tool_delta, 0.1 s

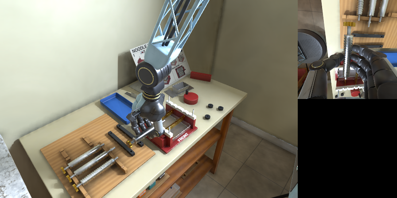R -20 551 553, -10 99 10, -68 -14 72, 19, tips 0 -22 175, 30 20 178, 0 20 178, -30 20 178. Base. Camera 697, -2 59 81, 100 3 0

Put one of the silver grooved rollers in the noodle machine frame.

R442501491505499500485t500518492i500489497m500488496r500488496 B500500500
